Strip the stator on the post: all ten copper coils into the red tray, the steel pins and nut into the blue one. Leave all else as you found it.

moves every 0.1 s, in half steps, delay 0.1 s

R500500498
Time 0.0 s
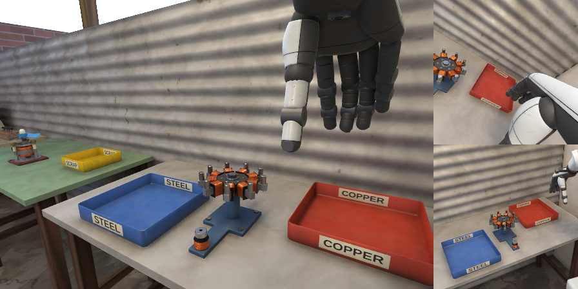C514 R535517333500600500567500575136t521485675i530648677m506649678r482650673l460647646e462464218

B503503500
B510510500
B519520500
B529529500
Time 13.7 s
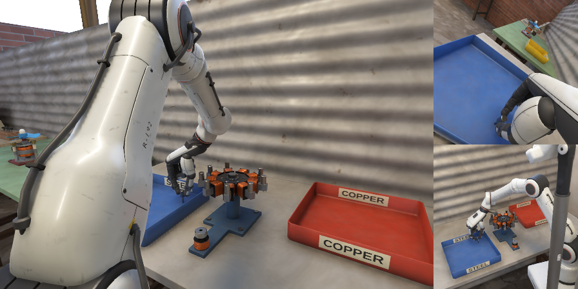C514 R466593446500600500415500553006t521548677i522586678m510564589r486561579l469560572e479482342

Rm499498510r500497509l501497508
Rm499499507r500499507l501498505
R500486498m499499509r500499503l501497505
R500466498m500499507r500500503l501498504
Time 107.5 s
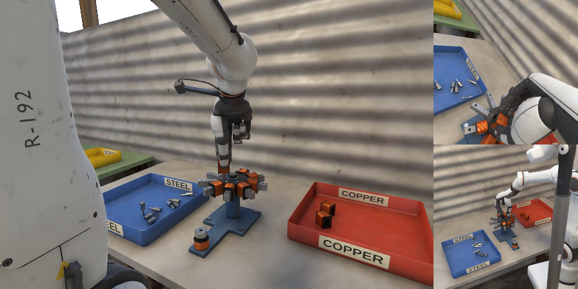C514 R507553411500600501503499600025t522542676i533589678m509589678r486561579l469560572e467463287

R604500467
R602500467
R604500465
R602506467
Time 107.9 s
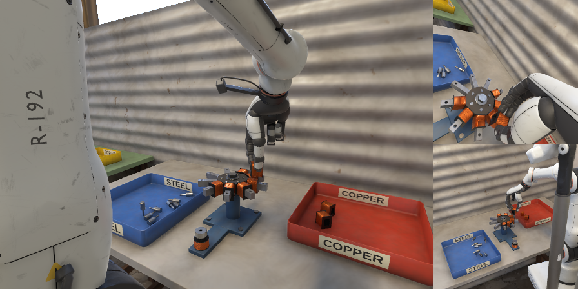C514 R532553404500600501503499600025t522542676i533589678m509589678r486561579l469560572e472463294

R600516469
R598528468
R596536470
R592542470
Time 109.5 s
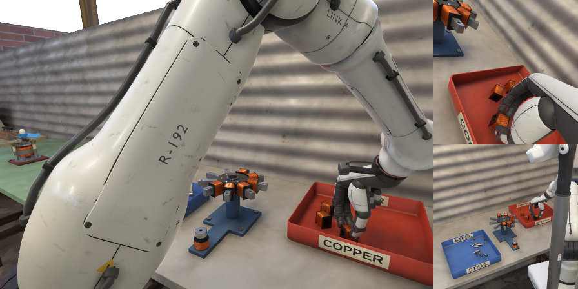C514 R584594389500600500503500600025t522542676i533589678m509589678r486561579l469560572e510477312

R498500500
Rt500509498i500495499m500495499
Rt500503499i500498499m500498499
Rt500499500i500501500m500501500
Rt500499500i500502500m500502500
Rt500499500i500502500m500502500
Rt500498500i500503500m500503500
Rt500497500m500503500
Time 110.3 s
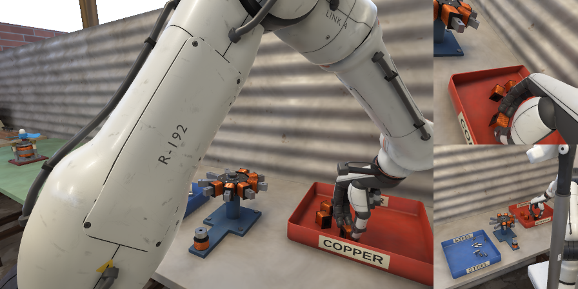C514 R584594389500600500503500600029t521540677i534591678m509591678r486561579l469560572e510477312

Rt500498500i500503500m500503500r500499502l500499502
Rt501500500r501495505l501496504
Rt500501500r500499507l500498506
R498494498r500499505l501497505
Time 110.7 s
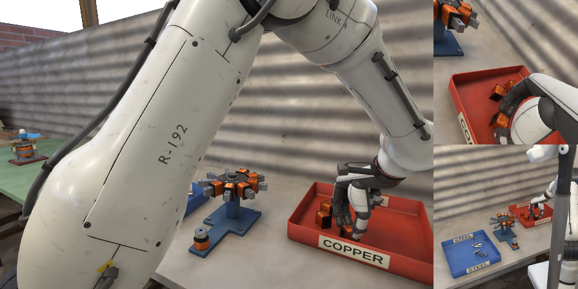C514 R584594389500600500503500600035t521538677i534594678m509594678r486559582l469558574e510477312

R498478498l501499507
R496456499r500500503l501499506
R483430505500498500500r500500503l500501504
R466414511500494500500r500500503l501500502
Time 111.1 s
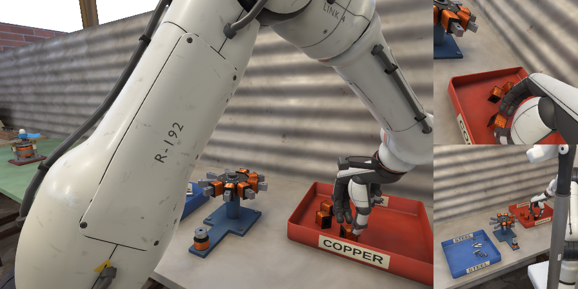C514 R584588389501600500503500600034t521539677i534594678m509594678r486558589l469555583e506475310

R445418518500490500500r500500503
R425428525498486502500r500500503
R415442529498480502500r500499502
R408450532500476502500r500499502
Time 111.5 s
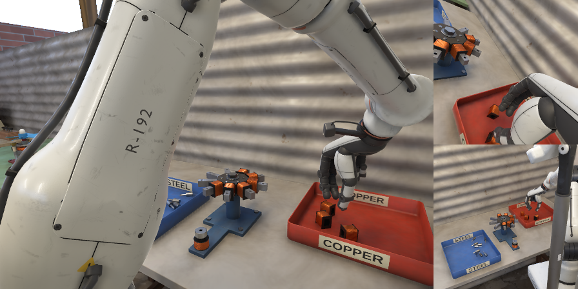C514 R573573392501600500497500600034t521539677i534594678m509594678r486558592l470555585e498470308

R406456532500472502500
R404456532500470502500
R404462534500470502500
R402470533500468502500
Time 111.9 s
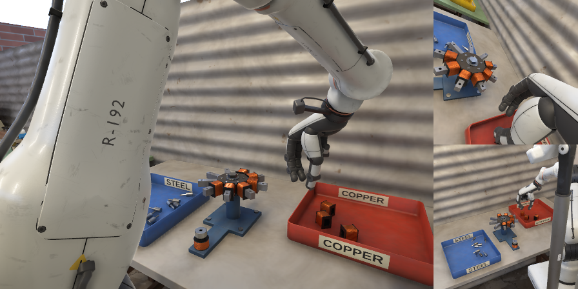C514 R553563400501600500477500597034t521539677i534594678m509594678r486557594l470555585e489467306

R400480535499468504500
R400488535499470504500
R398494535502472502500
R398498535502474502500
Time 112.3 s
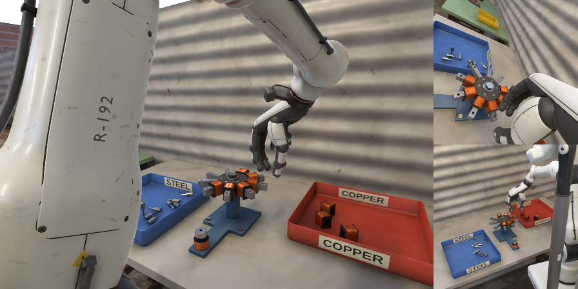C514 R532558407501600500455501590034t521539677i534594678m509594678r486557594l470555585e484466306

R398500535500478502500
R398500535500482502500
R406504532502488502500
R417510528502492502500
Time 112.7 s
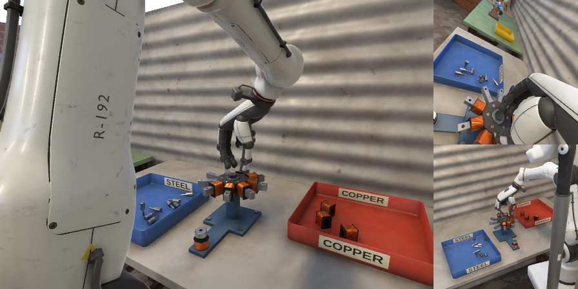C514 R508558416502600499440502580034t521539677i534594678m509595678r486557594l470555585e478465307

R443520518
R475528506
R494532501
R496530497
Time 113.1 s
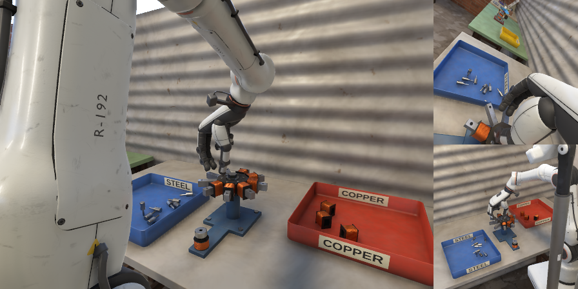C514 R497562419502600499438502579034t521539677i534594678m509595678r486557594l470555585e477465308

R490516488502500502500
R479504481
R470504473
R470502473t502499500
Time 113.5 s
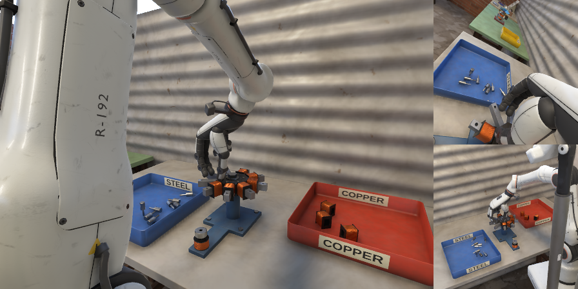C514 R495566418500600500438500579034t520539676i534594678m509595678r486557594l470555585e477465308

R483492477
R501480480
R512482472
R514492462
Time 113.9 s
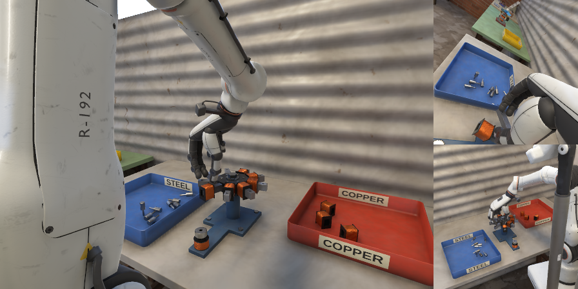C514 R492564412500600500438500579035t522538676i534594678m509595678r486557594l470555585e474464301

R504502460
R491510466
R489516478
R495520491
